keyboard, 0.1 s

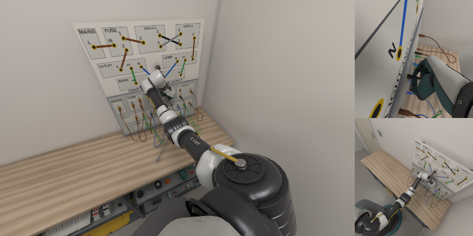R -83 458 719, -36 85 38, 92 26 30, 0, tips 15 37 106, 18 56 108, 7 45 63, -11 44 56, -22 42 51. Base. Head -44 43. Camera 750, 0 68 73, 100 0 0

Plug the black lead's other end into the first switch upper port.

-
